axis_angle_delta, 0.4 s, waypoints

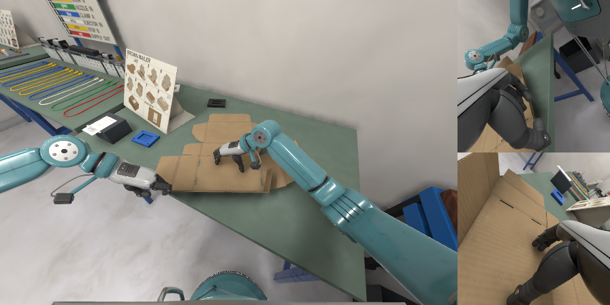R 529 -1 815, 2 1 -100, 38 92 2, 90, tips 15 -8 124, 21 97 126, 5 97 124. L 370 206 885, 0 -17 -98, 0 98 -17, 21, tips 16 -21 107, 17 -72 108, 6 -43 74. Base. Head 0 49. Camera 168 0 1302, 66 0 -75, 0 -100 0

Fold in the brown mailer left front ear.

right position: -0.2 -0.3 -1.4; rotation: -0.70 0.71 0.03 1.4; gripper: 8.7; thumb: 0.0 0.4 0.1; index: 0.1 0.0 0.0; middle: 0.0 0.1 0.1
left position: 0.4 -0.5 -6.8; rotation: -0.34 0.92 -0.17 0.1; gripper: 2.1; thumb: 0.0 0.0 0.0; index: 0.0 0.0 0.0; middle: 0.0 0.0 0.0
base: 0.0 0.0 0.0
